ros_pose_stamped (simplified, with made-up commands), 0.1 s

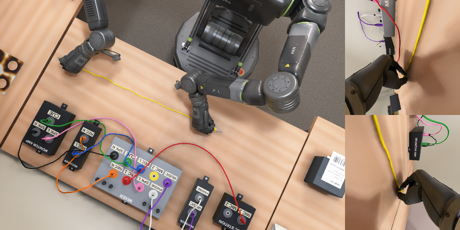R 546 -501 12, 4 -74 -67, 100 4 1, 0, tips 15 37 124, 16 59 126, 6 44 69, -10 40 61, -21 40 55. L 522 121 12, -3 75 -67, -100 -4 -1, 0, tips 15 -38 124, 15 -61 126, 6 -44 71, -10 -40 63, -21 -39 57. Base. Camera 663 9 1150, -10 -4 -99, -45 89 1
right_pose: {position: {x: 0.5459, y: -0.5012, z: 0.0123}, orientation: {x: 0.634, y: 0.657, z: -0.279, w: 0.298}}
right_gripper: {position: 0.0000}
right_thumb: {thumb_x: 0.0147, thumb_y: 0.0369, thumb_z: 0.1238}
right_index: {index_x: 0.0156, index_y: 0.0593, index_z: 0.1256}
right_middle: {middle_x: 0.0065, middle_y: 0.0438, middle_z: 0.0694}
right_ring: {ring_x: -0.0097, ring_y: 0.0402, ring_z: 0.0612}
right_little: {little_x: -0.0209, little_y: 0.0402, little_z: 0.0553}
left_pose: {position: {x: 0.5218, y: 0.1214, z: 0.0124}, orientation: {x: -0.661, y: 0.629, z: 0.293, w: 0.285}}
left_gripper: {position: 0.0000}
left_thumb: {thumb_x: 0.0149, thumb_y: -0.0381, thumb_z: 0.1238}
left_index: {index_x: 0.0154, index_y: -0.0606, index_z: 0.1260}
left_middle: {middle_x: 0.0063, middle_y: -0.0435, middle_z: 0.0710}
left_ring: {ring_x: -0.0097, ring_y: -0.0400, ring_z: 0.0631}
left_little: {little_x: -0.0212, little_y: -0.0395, little_z: 0.0570}
base: {forward: 0.0000, left: 0.0000, turn_left: 0.000}

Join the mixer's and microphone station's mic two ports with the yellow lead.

right_pose: {position: {x: 0.5440, y: -0.5015, z: 0.0088}, orientation: {x: 0.634, y: 0.659, z: -0.281, w: 0.293}}
right_gripper: {position: 0.0005}
right_thumb: {thumb_x: 0.0165, thumb_y: 0.0494, thumb_z: 0.1196}
right_index: {index_x: 0.0182, index_y: 0.0440, index_z: 0.1202}
right_middle: {middle_x: 0.0065, middle_y: 0.0438, middle_z: 0.0664}
right_ring: {ring_x: -0.0097, ring_y: 0.0402, ring_z: 0.0582}
right_little: {little_x: -0.0209, little_y: 0.0402, little_z: 0.0533}
left_pose: {position: {x: 0.5205, y: 0.1216, z: 0.0093}, orientation: {x: -0.660, y: 0.631, z: 0.295, w: 0.281}}
left_thumb: {thumb_x: 0.0158, thumb_y: -0.0498, thumb_z: 0.1200}
left_index: {index_x: 0.0181, index_y: -0.0443, index_z: 0.1203}
left_middle: {middle_x: 0.0063, middle_y: -0.0435, middle_z: 0.0686}
left_ring: {ring_x: -0.0098, ring_y: -0.0400, ring_z: 0.0609}
left_little: {little_x: -0.0201, little_y: -0.0394, little_z: 0.0548}
base: {forward: -0.0001, left: 0.0000, turn_left: 0.000}
